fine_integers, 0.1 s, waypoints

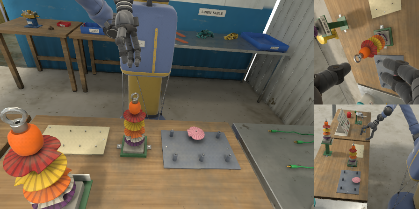R 717 -73 380, 56 14 -82, -81 31 -50, 60, tips 0 -42 176, 15 40 178, -15 40 178. Base. Camera 1361 -14 655, -80 8 -60, 4 100 9
71652,-7312,37957,-15484,20399,-3173,6016,0,-4240,17614,1517,4017,17788,-1517,4033,17788,0,0,0

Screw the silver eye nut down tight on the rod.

done
